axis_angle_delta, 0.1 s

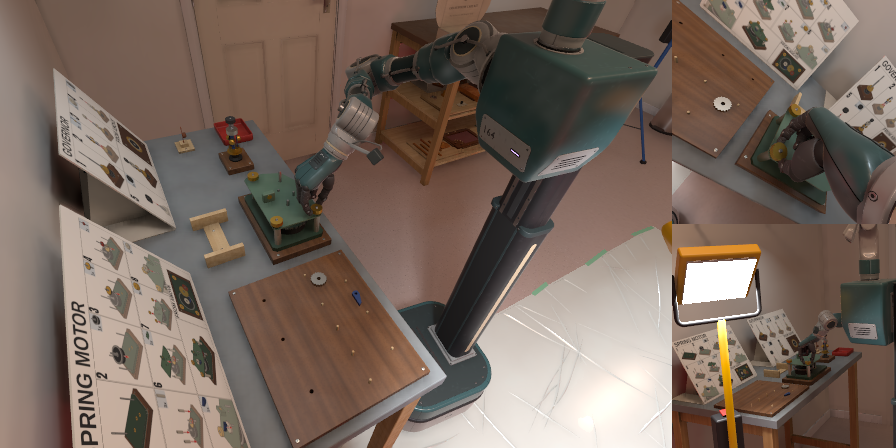R 432 -139 93, 0 0 -100, 99 17 0, 7, tips 4 31 123, 20 62 125, 7 45 70, -10 43 61, -22 41 55. Base. Camera 658 470 671, -30 -65 -70, -93 36 7

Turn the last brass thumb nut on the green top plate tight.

position: -0.2 0.1 0.0; rotation: 0.01 0.60 -0.80 0.2; gripper: 1.0; thumb: 1.0 -0.5 0.1; index: -0.2 0.4 0.0; middle: 0.0 0.0 0.0; little: 0.1 0.0 -0.1
base: 0.0 0.0 0.0
